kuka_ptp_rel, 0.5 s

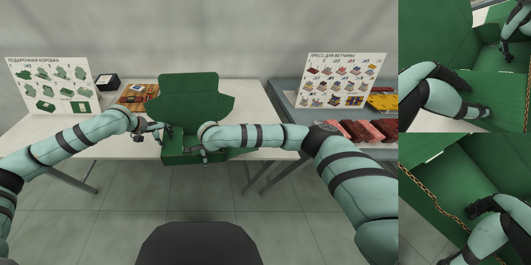R joints 73 35 -76 108 84 -100 116, 420 -24 830, -33 -1 -94, 94 6 -33, 81, tips 13 -7 102, 18 89 104, 4 86 105. L joints 48 61 -43 113 91 -64 40, 467 140 897, -16 -23 -96, -80 60 -1, 43, tips 24 -15 107, 17 -64 108, 4 -78 106. Torso joints 229. Base. Head 0 43. Camera 141 0 1348, 63 0 -78, 0 -100 0

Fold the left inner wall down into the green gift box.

R: PTP_REL {A1 -0.10, A2 -0.07, A3 0.08, A4 -0.42, A5 -0.03, A6 0.22, A7 -0.46}
R: GRIP(80.5)
R: SET_thumb({thumb_x -1.5, thumb_y -4.4, thumb_z 0.6})
R: SET_middle({middle_x -0.9, middle_y 4.0, middle_z -1.2})
L: PTP_REL {A1 -5.01, A2 -1.80, A3 3.73, A4 -2.27, A5 3.95, A6 5.59, A7 -28.54}
L: GRIP(51.0)
L: SET_thumb({thumb_x 0.3, thumb_y 23.3, thumb_z 0.6})
L: SET_index({index_x 0.8, index_y -12.3, index_z -1.6})
L: SET_middle({middle_x -0.2, middle_y -0.7, middle_z 0.4})
